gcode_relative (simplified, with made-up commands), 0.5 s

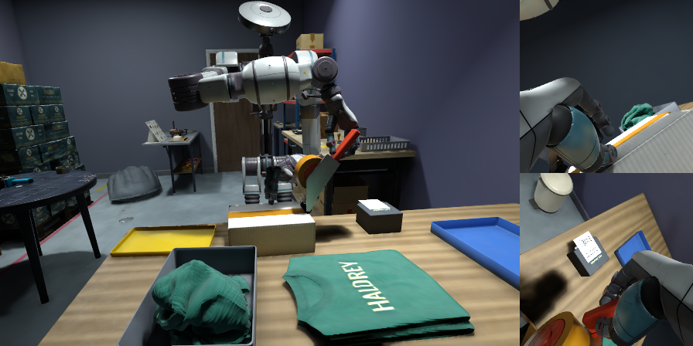R 603 157 302, 42 -28 -87, -15 92 -37, 17, tips 22 41 153, 30 79 154, 6 79 154. L 537 -54 134, 74 -27 -62, -58 20 -79, 13, tips 22 -42 153, 30 -75 154, 6 -75 155. Base. Camera 1473 -172 473, -96 8 -26, 9 100 -3

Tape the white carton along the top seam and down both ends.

T1 G91 G1 X-0.7 Y-6.4 Z13.7 A-9.8 B-1.5 C-2.1 S1.1
T2 G91 G1 X0.0 Y0.0 Z0.0 A0.0 B0.0 C0.0 S41.8
